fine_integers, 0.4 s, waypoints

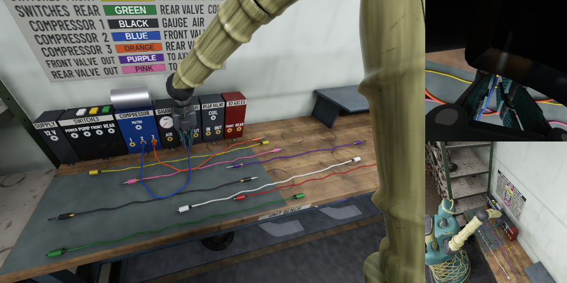R 694 60 61, 7 1 -100, 18 -98 0, 13. Head -4 39. Camera 135 -6 500, 78 -5 -62, -7 -100 0
69398,6028,6087,-31233,-2829,-1185,1307,-656,6731

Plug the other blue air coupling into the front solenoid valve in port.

69710,5990,6179,-31210,-2830,-1276,2626,-656,6727
